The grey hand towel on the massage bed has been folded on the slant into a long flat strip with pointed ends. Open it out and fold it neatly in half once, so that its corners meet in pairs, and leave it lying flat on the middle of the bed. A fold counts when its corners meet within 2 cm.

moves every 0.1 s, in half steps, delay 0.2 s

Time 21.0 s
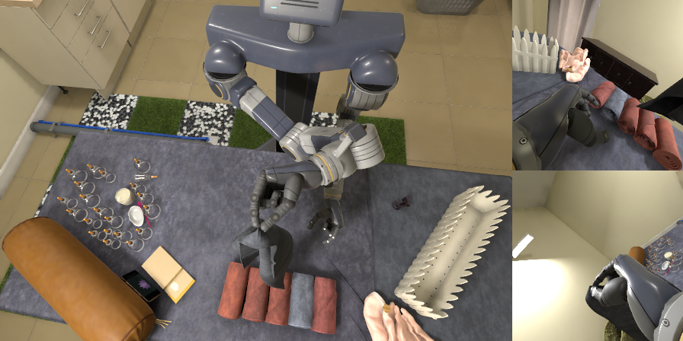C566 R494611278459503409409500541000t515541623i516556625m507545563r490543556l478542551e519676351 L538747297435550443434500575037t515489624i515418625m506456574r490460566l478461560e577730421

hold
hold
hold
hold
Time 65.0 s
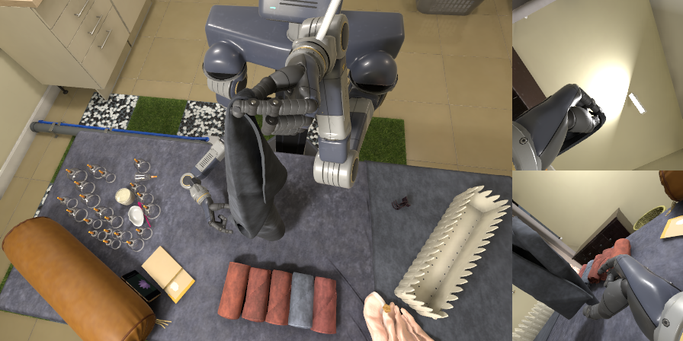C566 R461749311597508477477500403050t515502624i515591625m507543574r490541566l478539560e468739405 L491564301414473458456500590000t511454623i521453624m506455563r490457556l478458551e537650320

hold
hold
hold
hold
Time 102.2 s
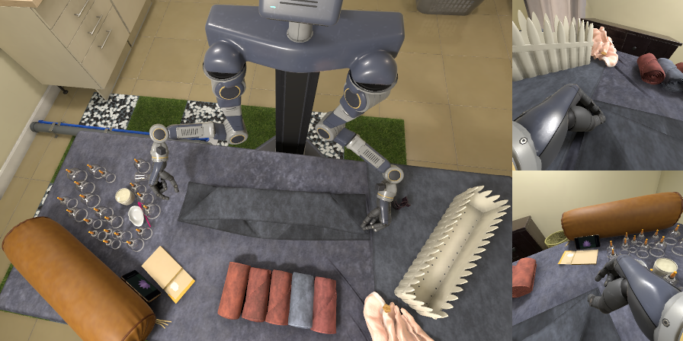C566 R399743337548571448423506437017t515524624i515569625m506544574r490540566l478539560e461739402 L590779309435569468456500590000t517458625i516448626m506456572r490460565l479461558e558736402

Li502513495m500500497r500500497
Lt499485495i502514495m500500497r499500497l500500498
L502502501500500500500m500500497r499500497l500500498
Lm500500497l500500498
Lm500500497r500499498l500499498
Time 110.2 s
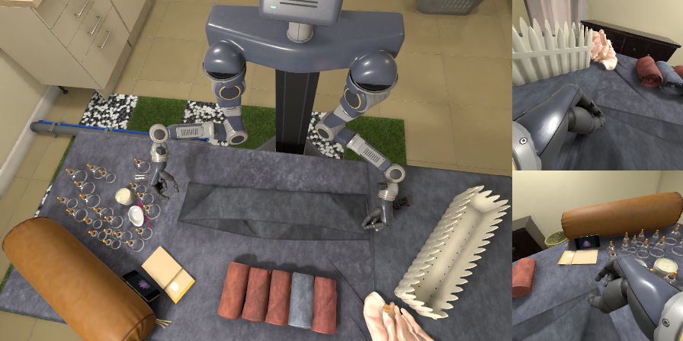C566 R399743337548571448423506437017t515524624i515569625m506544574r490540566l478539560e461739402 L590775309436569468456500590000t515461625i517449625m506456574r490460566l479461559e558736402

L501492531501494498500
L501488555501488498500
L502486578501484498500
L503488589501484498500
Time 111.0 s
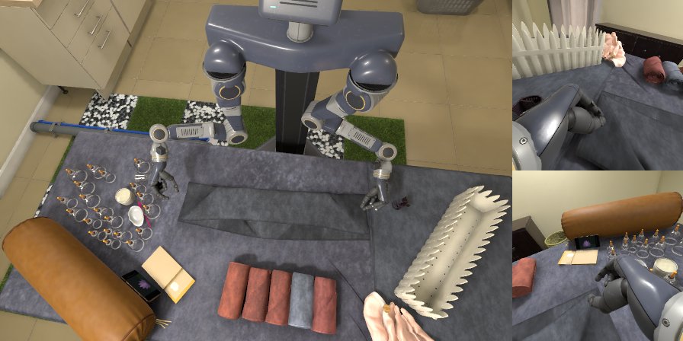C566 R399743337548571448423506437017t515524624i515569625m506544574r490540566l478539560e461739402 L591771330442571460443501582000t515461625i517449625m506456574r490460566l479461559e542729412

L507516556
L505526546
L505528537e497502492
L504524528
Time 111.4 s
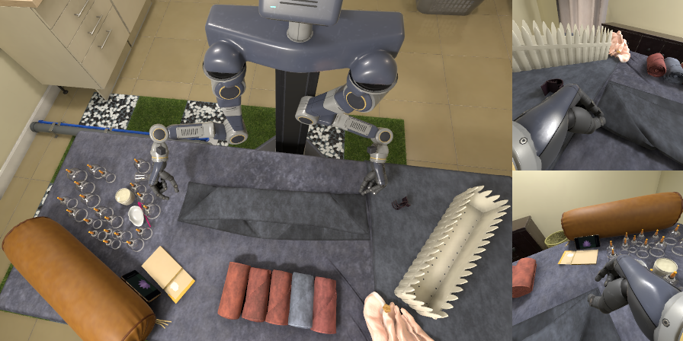C566 R399743337548571448423506437017t515524624i515569625m506544574r490540566l478539560e461739402 L592772345444572459441500581000t515461625i517449625m506456574r490460566l479461559e536725414

hold
hold
hold
hold
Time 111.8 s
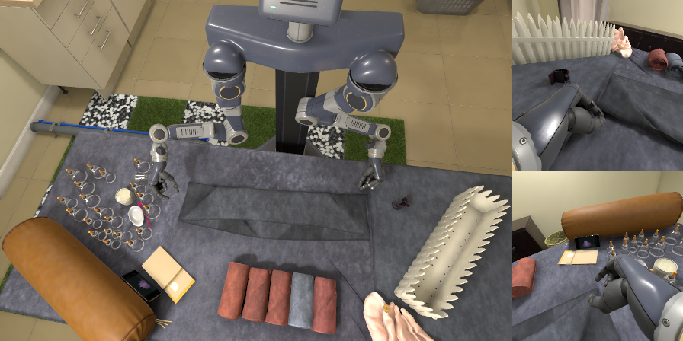C566 R399743337548571448423506437017t515524624i515569625m506544574r490540566l478539560e461739402 L593776351444572459441500581000t515461625i517449625m506456574r490460566l479461559e536726413

hold
hold
Li500499500
hold
hold
hold
Li500498500
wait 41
L502504501i500499500
L502510496
L501514489
L500512485i500498500
L500510485
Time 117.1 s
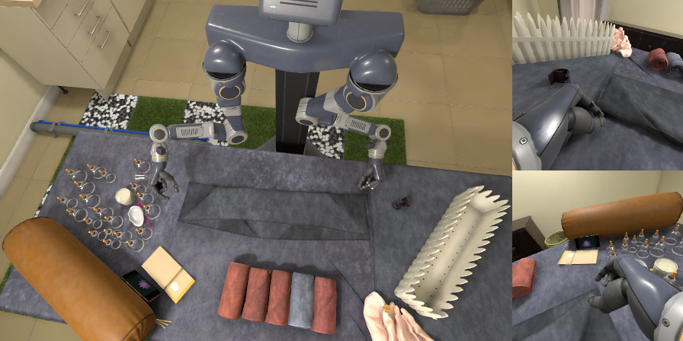C566 R399743337548571448423506437017t515524624i515569625m506544574r490540566l478539560e461739402 L593777351444572459441500581000t515461625i517449625m506456574r490460566l479461559e536726413

L501506487
L501504489
L501502489
L501502487t500490497i501505498m500500498r500500498l500500499
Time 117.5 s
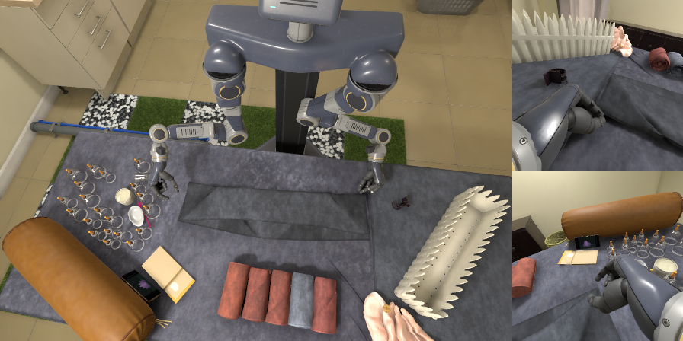C566 R399743337548571448423506437017t515524624i515569625m506544574r490540566l478539560e461739402 L593778347444572459441500581000t515461625i517449625m506456574r490460566l479461559e537726412

L501502487t500485496i501510496m500500497r500500497l500500497
L501500489t501483495i502511495m500500497
L501500489m500500497r500500497l501499497
L501500489i501510496m500500497r500500497l501499498
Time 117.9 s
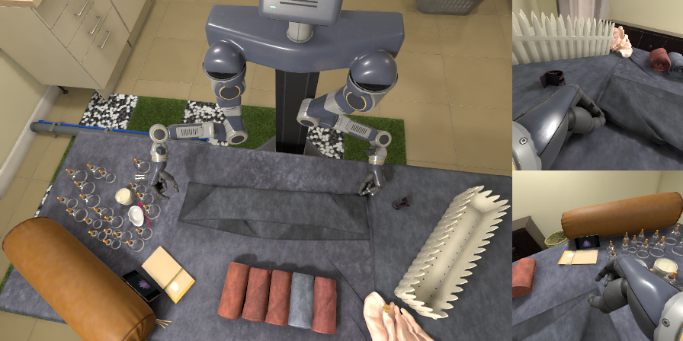C566 R399743337548571448423506437017t515524624i515569625m506544574r490540566l478539560e461739402 L593778345444572459441500581000t515461625i518451625m506456572r490460564l479461558e538727412

Lt501483495i500511496m500500497l501499498
Lm500500497r500499497l500500498
Lt501482494i501512495m500500497l500500498
Lt502483495m500500497r500499497l500500498
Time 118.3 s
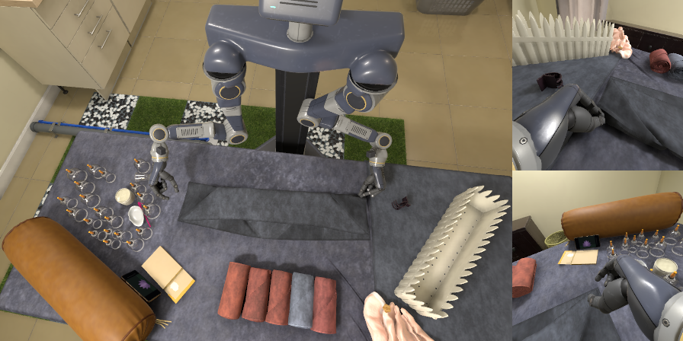C566 R399743337548571448423506437017t515524624i515569625m506544574r490540566l478539560e461739402 L593778343444572459441500581000t515460625i518451625m506456568r490460561l479460555e538727412

Lt502484495m500500497l500499498
Lm500499498r500499498
Lm500499498l500499499
Lm500499499r500499499
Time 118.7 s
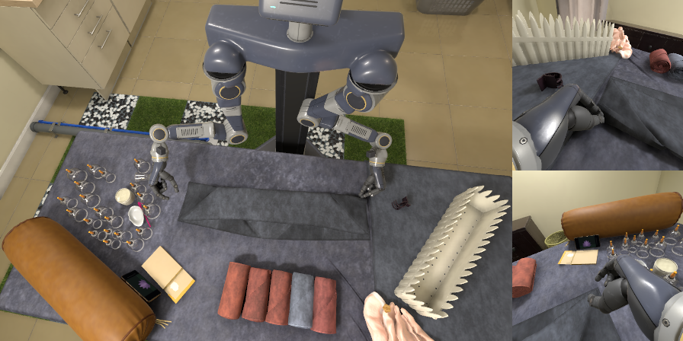C566 R399743337548571448423506437017t515524624i515569625m506544574r490540566l478539560e461739402 L593778343444572459441500581000t514458625i516448626m506456564r490459557l478459552e538727412

Lr500499499
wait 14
L501508503
L501512503
L503512503
L500514504
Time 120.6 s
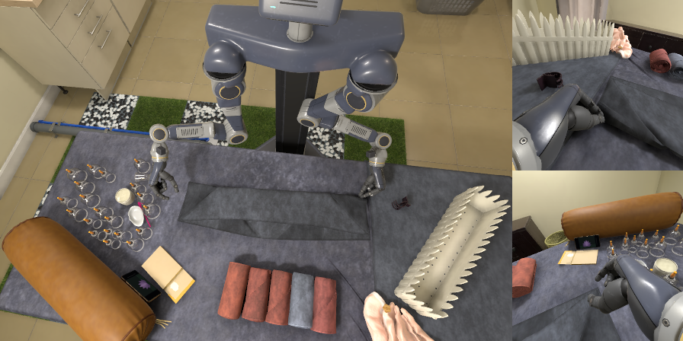C566 R399743337548571448423506437017t515524624i515569625m506544574r490540566l478539560e461739402 L593778343444572459441500581000t515458625i517448626m506455563r490457556l478458551e538727412

hold
hold
L499512502
hold
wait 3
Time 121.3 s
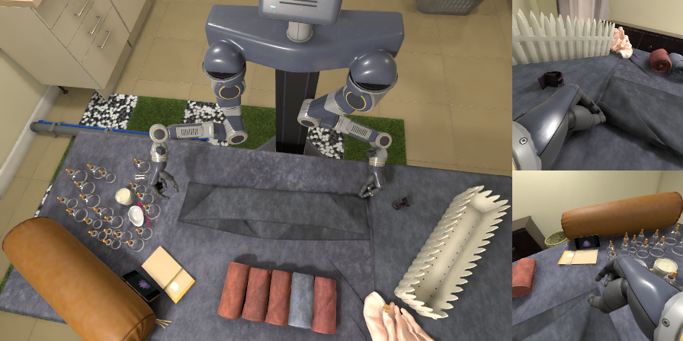C566 R399743337548571448423506437017t515524624i515569625m506544574r490540566l478539560e461739402 L593779343444572459441500581000t517457626i517448626m506455563r490457556l478458551e539727412

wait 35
L502506505
L505498509499502502500t499492497i502509497m500500502r500500501l500501501
L508492512498502504500t499506499i500495499m500501507r500502506l501501504
L510488511496502505500t500517499i498485499m500500508r500502505l501502507
L514488509t500517499i498484499m500500506r500502508l500501504
L516490508498502504500i498487500m500500505
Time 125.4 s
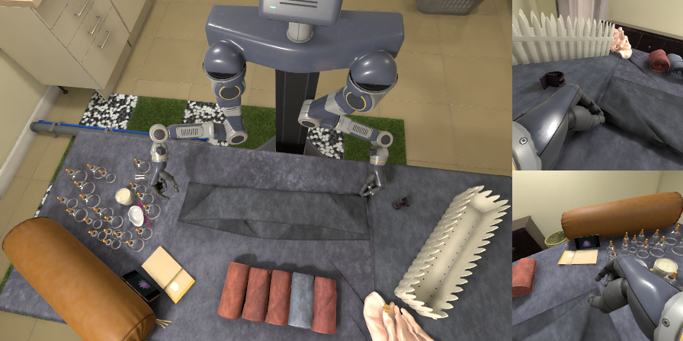C566 R399743337548571448423506437017t515524624i515569625m506544574r490540566l478539560e461739402 L594778345442571459442500581000t515458625i517447626m506456565r490458558l478459552e539728411

L518496504m500501504l500500502
L518504499499500502500
L517510497t500501500
L515514496
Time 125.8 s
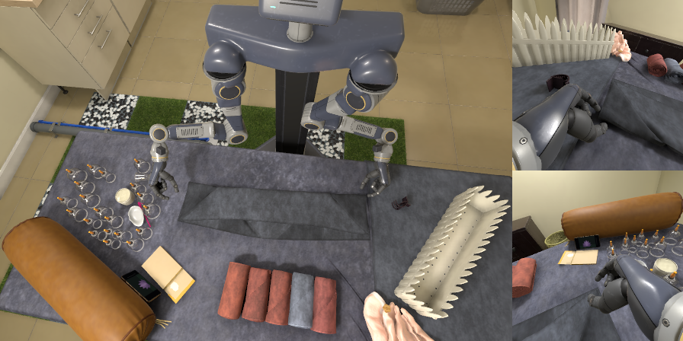C566 R399743337548571448423506437017t515524624i515569625m506544574r490540566l478539560e461739402 L597775346440569458443500582016t515475624i515431625m506456573r490460565l478460557e542730409

L511514494l500501501
L508514493
L506510487
L500508485
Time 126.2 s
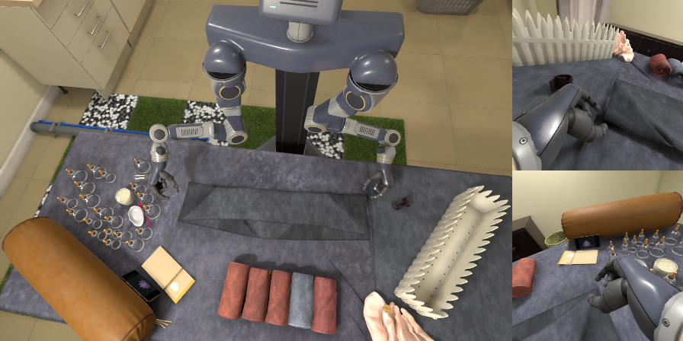C566 R399743337548571448423506437017t515524624i515569625m506544574r490540566l478539560e461739402 L600777345440568458443500582017t515475624i515431625m506456574r490460566l478461559e545732407

L497506483
L497504483
L499504482
L499504482
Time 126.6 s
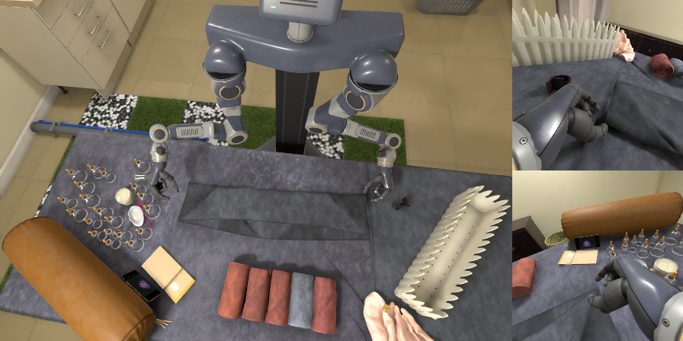C566 R399743337548571448423506437017t515524624i515569625m506544574r490540566l478539560e461739402 L600778342440568458443500582017t515475624i515431625m506456574r490460566l478461560e546732407

L497502483
L497502483t500497500i500503500
L497502492t500496500m500500499
L497502501t500492499i501507499m500500497r500499498l501499498
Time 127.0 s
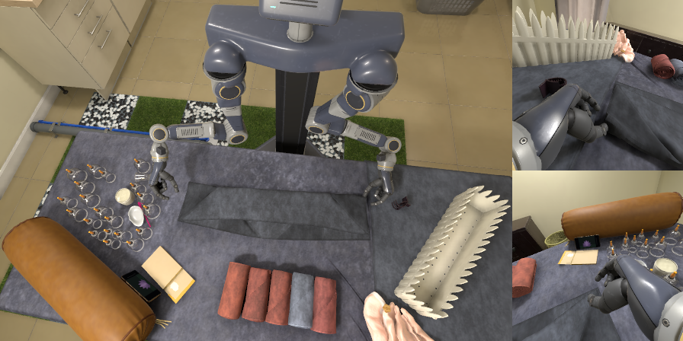C566 R399743337548571448423506437017t515524624i515569625m506544574r490540566l478539560e461739402 L599779338440568458443500582017t515475624i515431625m506456574r490460566l478461560e546732407

L497502507t500496500i500504500m499500500r500500501l501500500
L497504507t500497499i500503499m500500501r499500500
L497504507t500500501i500500501r500500501l500500501
L497502505t500501500i499500500
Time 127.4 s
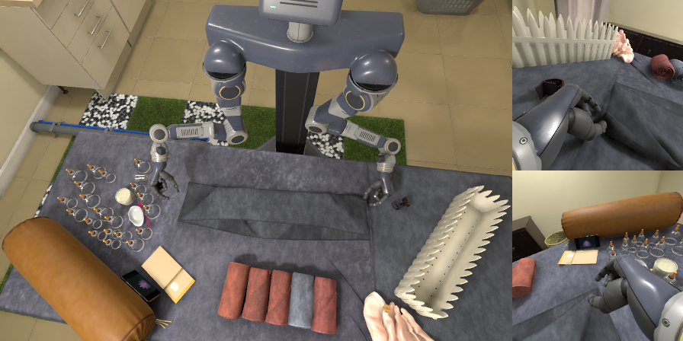C566 R399743337548571448423506437017t515524624i515569625m506544574r490540566l478539560e461739402 L599779337440568458443500582008t515469624i516436625m506457572r490460565l479461559e546732407

Lt500496499i500504499m500500499r500500499l500500499
L501502503t500490497i501510497m500500497r500500497l500500497
Lt501489497i502510497l501500497
Lt500504501i500496501m500500502r500500501l500500501
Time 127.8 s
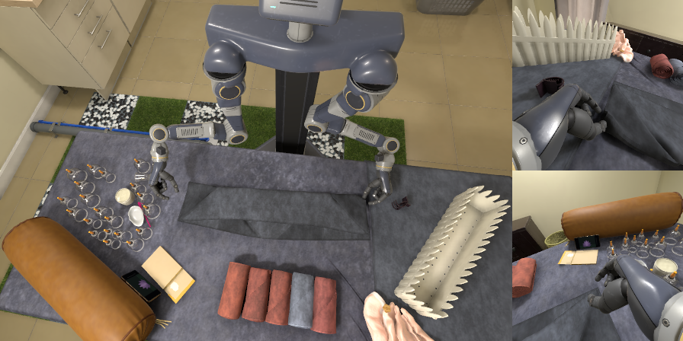C566 R399743337548571448423506437017t515524624i515569625m506544574r490540566l478539560e461739402 L598779338440568458443500582007t515469624i515437625m506457574r490460566l479461559e545731408

Lt500503501i499497501m500500502r500500502l500500502
Lt499506503i499495503m500500502r500500503
Lt500500501i499500500r500500501
Lt501494499i501505499m500500498r500499498l500500498
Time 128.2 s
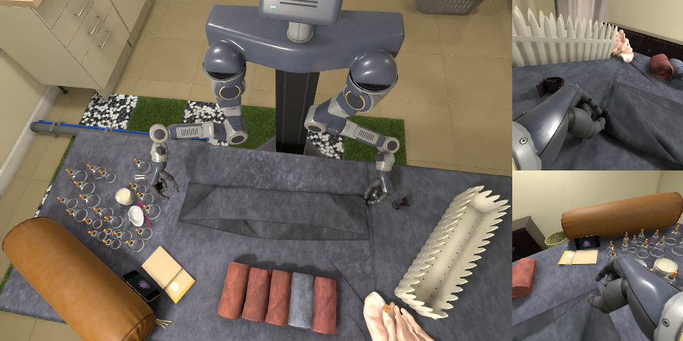C566 R399743337548571448423506437017t515524624i515569625m506544574r490540566l478539560e461739402 L598779338440568458443500582002t516465623i516440624m506457574r490460565l479461559e545731408

Lt500501500i500499500m500500501r500499500l500500501
Li500498501r500500501
hold
L499502502
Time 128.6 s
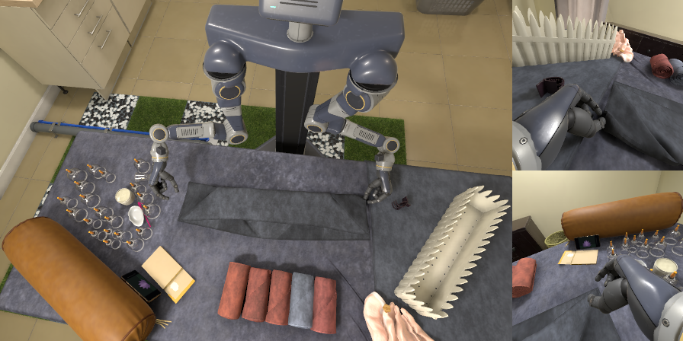C566 R399743337548571448423506437017t515524624i515569625m506544574r490540566l478539560e461739402 L598779338440568458443500582000t516464624i516441625m507457573r490459565l478461559e545731408

L495502502501498503500
L493502501503496503500
L492502503503496503500
L492502503503498503500
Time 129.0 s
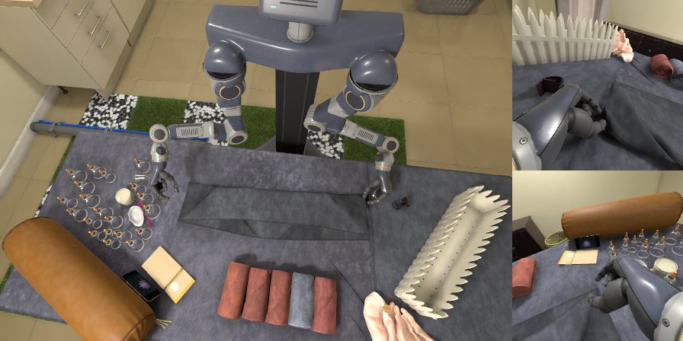C566 R399743337548571448423506437017t515524624i515569625m506544574r490540566l478539560e461739402 L597779338440568458442499581004t515467624i516439625m507457575r490460566l478461560e545731408

L492502503503498503500
L494502504503498503500
L494502504503498503500
L493502501503498503500
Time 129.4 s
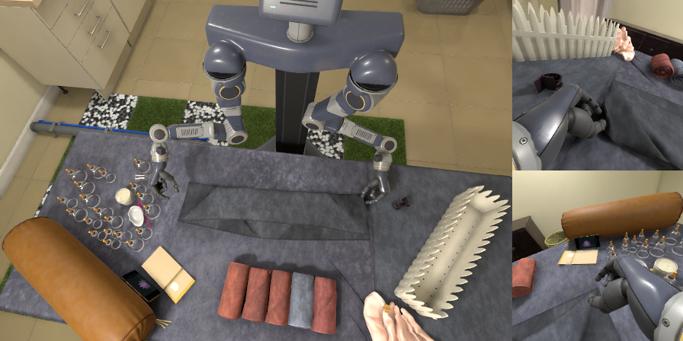C566 R399743337548571448423506437017t515524624i515569625m506544574r490540566l478539560e461739402 L595778339439567458440495580004t515467624i516439625m507457575r490460566l478461560e543730410

L492502503503496503500
L492504503503496503500
L492502503503498503500
L494502504503498503500
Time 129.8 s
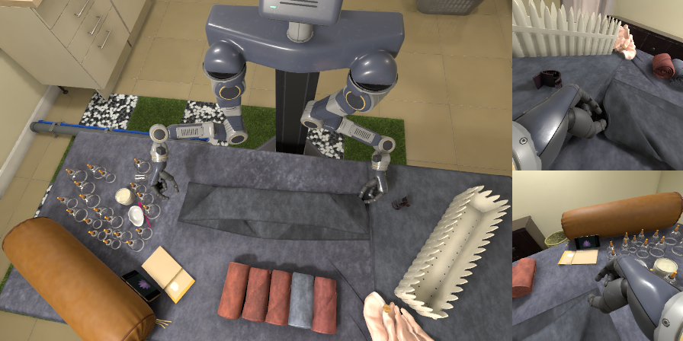C566 R399743337548571448423506437017t515524624i515569625m506544574r490540566l478539560e461739402 L593778339438567458439492578004t515467624i516439625m507457575r490460566l478461560e542729411

L494502504503498503500
L493502501503498503500
L493502501503496503500
L495502502
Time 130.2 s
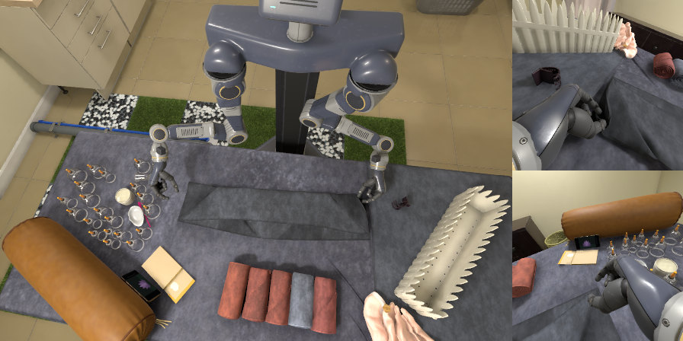C566 R399743337548571448423506437017t515524624i515569625m506544574r490540566l478539560e461739402 L592778339437566459438489577004t515467624i516439625m507457575r490460566l478461560e541728412

hold
hold
hold
L502502496500512496500t500502500i499498500
L503502493500524491500t500505500i499496500
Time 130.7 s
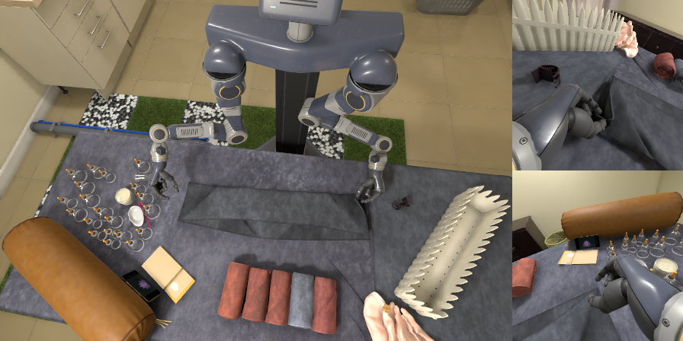C566 R399743337548571448423506437017t515524624i515569625m506544574r490540566l478539560e461739402 L591778339437566459437487576004t515467624i516439625m507457575r490460566l478461560e540727413

L504502491501524489500t500505500i499495500
L502502492501518489500t500504500
L501500494501514489500t500504500i500496500
L501500494502512490500t500504500i500496500
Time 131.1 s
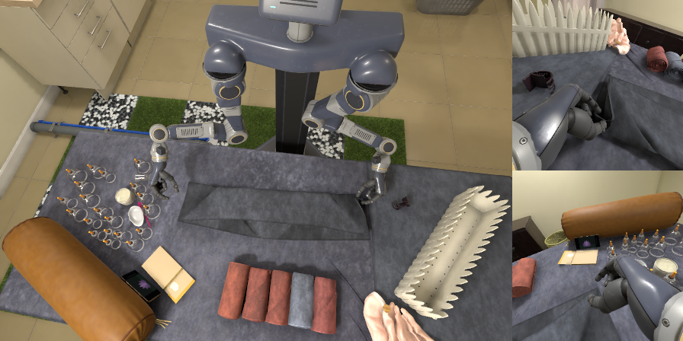C566 R399743337548571448423506437017t515524624i515569625m506544574r490540566l478539560e461739402 L591778338436569467446490584009t515471624i515436625m507457575r490460566l478461560e544730412

L502500492502510490500t500505500i500495500
L502500492502510490500
L503500495502510492500t500505500i500495500
L501502494501510494500
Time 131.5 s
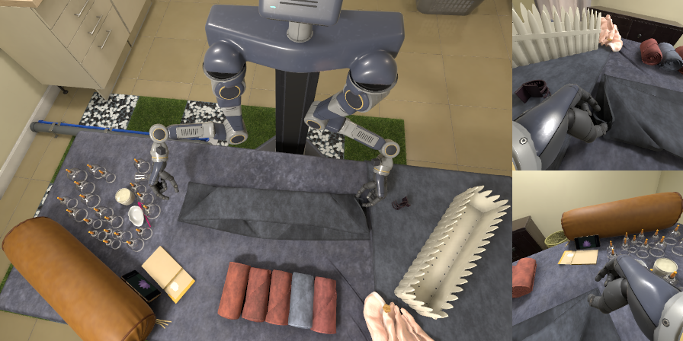C566 R399743337548571448423506437017t515524624i515569625m506544574r490540566l478539560e461739402 L591778337439575474454493589016t515475624i515431625m507457575r490460566l478461560e546731411

L501502494501508494500t500505500i500495500
L501502494501508494500t500504500
L501502494500508496500t500505500i500496500
L501502494499508497500i500497500
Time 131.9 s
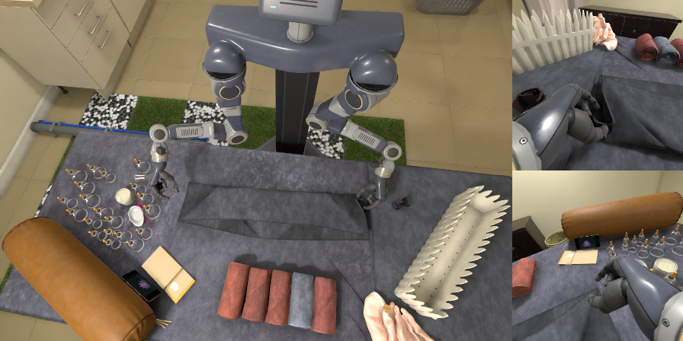C566 R399743337548571448423506437017t515524624i515569625m506544574r490540566l478539560e461739402 L591778335442578479460494592024t515480624i515426625m507457575r490460566l478461560e548732411

L501502494501508498500t500505500i500496500
L501502494501508498500i500496500
L501502494498506499500t500505500i500495500
L501502494498506499500i500497500
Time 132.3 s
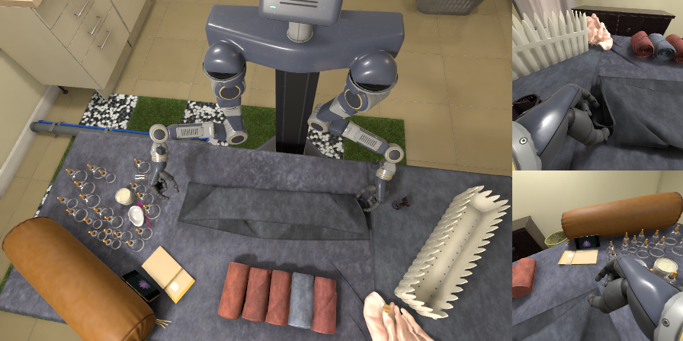C566 R399743337548571448423506437017t515524624i515569625m506544574r490540566l478539560e461739402 L591778334443580483466495594031t515485624i515422625m507457575r490460566l478461560e550733409

L501502494501506498500t500505500i500496500
L501502494501506498500
L501502494498504499500t500505500i500495500
L500502496498504499500t500503500i500497500
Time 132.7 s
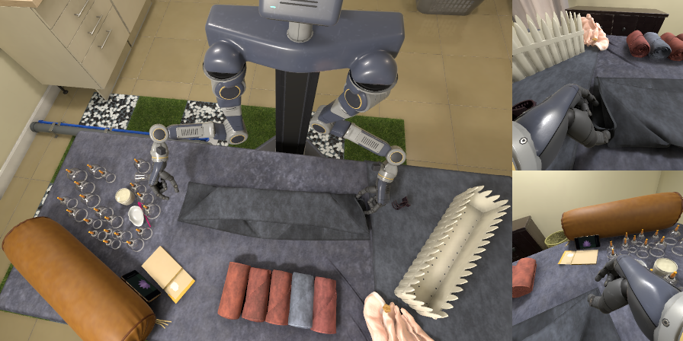C566 R399743337548571448423506437017t515524624i515569625m506544574r490540566l478539560e461739402 L591778332443581486470496595038t515490624i515417625m507457575r490460566l478461560e552734408

L500502496500506500500t500505500i500495500
L501502494500506500500t500503500i500497500
L503502495t500505500i500495500
L500502496499504497500
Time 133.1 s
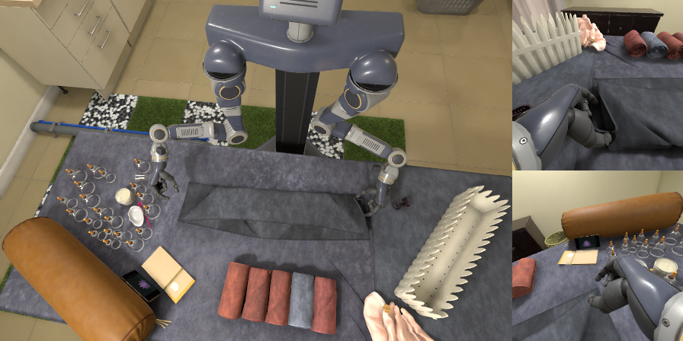C566 R399743337548571448423506437017t515524624i515569625m506544574r490540566l478539560e461739402 L591778331443581488474496597045t515494624i515412625m507457575r490460566l478461560e553734406

L501502494t500505500i500495500
L501500494500504500500
L501500494500504500500t500505500i500495500
L501502494500504500500
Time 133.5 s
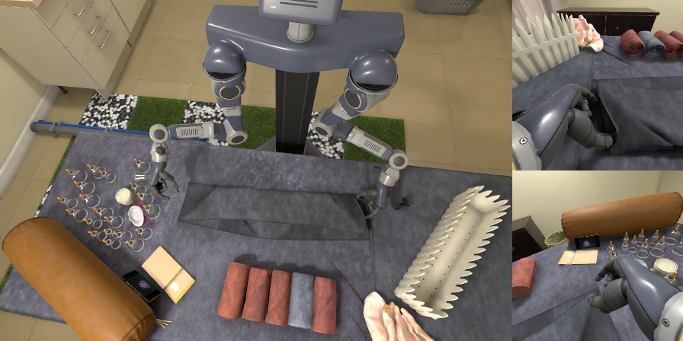C566 R399743337548571448423506437017t515524624i515569625m506544574r490540566l478539560e461739402 L591778330443582489477497597053t515499624i515407625m507457575r490460566l478461560e555735405

L498504495500504500500t500505500i500496500
L500502496498504499500i500497500
L501502494498504499500t500504500i500496500
L501502494500504500500t500503499
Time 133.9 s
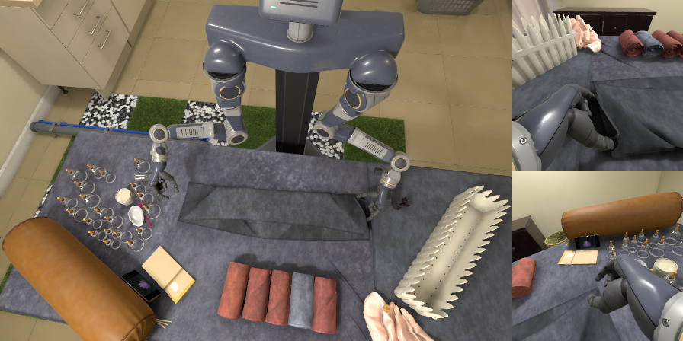C566 R399743337548571448423506437017t515524624i515569625m506544574r490540566l478539560e461739402 L591778328443582491480497598062t515506624i515400625m507457575r490460566l478461560e556736403

L501502494500504500500t500504499i500497499
L500502496
L499502497
hold
